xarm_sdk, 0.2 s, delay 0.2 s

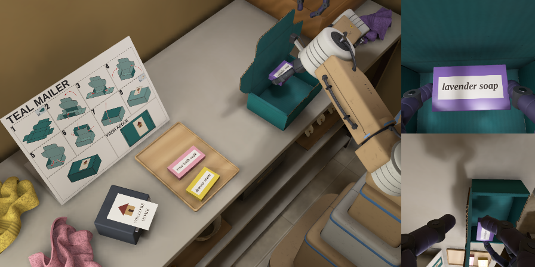R 540 -176 225, 3 34 -94, -100 -2 -4, 29, tips 0 -23 146, 0 22 146. L 482 -7 110, 54 3 -84, 5 -100 0, 79, tips 0 51 146, 0 -45 146. Base. Camera 7 889 1150, 39 -43 -81, -73 -69 1
right.set_servo_cartesian([540.2, -175.6, 225.5, -177.8, 20.1, -88.3])
right.set_gripper_position(195)
right.move_thumb(0.0, -23.1, 146.0)
right.move_index(0.0, 22.5, 146.3)
left.set_servo_cartesian([481.6, -7.1, 110.2, -179.8, -32.4, 3.0])
left.set_gripper_position(534)
left.move_thumb(0.0, 50.8, 145.7)
left.move_index(0.0, -45.1, 146.3)
base.move(0.0, 0.0, 0.0)

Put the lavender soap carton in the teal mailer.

right.set_servo_cartesian([540.7, -173.6, 225.5, -177.8, 20.0, -88.3])
right.set_gripper_position(199)
right.move_thumb(0.0, -23.2, 146.2)
right.move_index(0.0, 22.8, 146.4)
left.set_servo_cartesian([483.9, -4.9, 102.9, -180.2, -32.7, 3.0])
left.set_gripper_position(434)
left.move_thumb(0.0, 35.7, 145.0)
left.move_index(0.0, -21.9, 143.2)
base.move(-0.2, 0.0, 0.0)
